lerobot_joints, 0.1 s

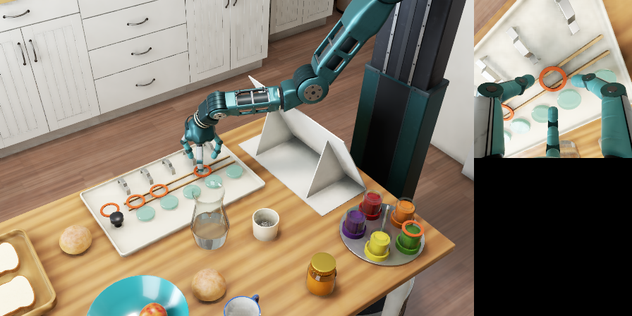R joints 37 23 62 -27 -54 -134, 439 -323 64, -1 0 -100, -30 95 1, 65, tips 0 -41 152, 35 20 152, -36 21 152. Torso joints 768. Base. Camera 1209 698 1155, -51 -57 -65, -74 67 0
{"j1.pos": 37.0, "j2.pos": 23.4, "j3.pos": 61.5, "j4.pos": -27.4, "j5.pos": -54.4, "j6.pos": -134.5, "grip.pos": 44, "thumb_x.pos": 0.0, "thumb_y.pos": -41.1, "thumb_z.pos": 152.5, "index_x.pos": 35.4, "index_y.pos": 20.4, "index_z.pos": 152.1, "middle_x.pos": -35.6, "middle_y.pos": 20.6, "middle_z.pos": 152.1, "t1.pos": 768.5, "forward.pos": 0.0, "left.pos": 0.0, "turn_left.pos": 0.0}

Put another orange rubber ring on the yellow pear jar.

{"j1.pos": 36.9, "j2.pos": 25.6, "j3.pos": 50.0, "j4.pos": -31.5, "j5.pos": -46.1, "j6.pos": -128.1, "grip.pos": 44, "thumb_x.pos": 0.0, "thumb_y.pos": -41.1, "thumb_z.pos": 152.4, "index_x.pos": 35.6, "index_y.pos": 20.3, "index_z.pos": 152.0, "middle_x.pos": -35.3, "middle_y.pos": 20.1, "middle_z.pos": 152.0, "t1.pos": 768.5, "forward.pos": 0.0, "left.pos": 0.0, "turn_left.pos": 0.0}
